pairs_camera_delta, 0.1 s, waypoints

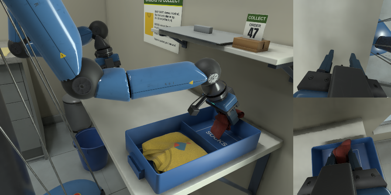R 276 66 684, 52 61 61, 47 39 -79, 36. L -140 -57 867, 22 92 32, -91 31 -29, 50. Base. Camera 1257, 1 -90 -44

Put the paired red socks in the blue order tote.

R: position x=+3 y=+9 z=+6 rotation rx=+0.6 ry=+0.3 rz=-0.6 grip=-1 | L: position x=+0 y=+0 z=+0 rotation rx=+0.6 ry=+0.4 rz=-0.3 | base forward=+0 left=+0 turn_left=+0.0
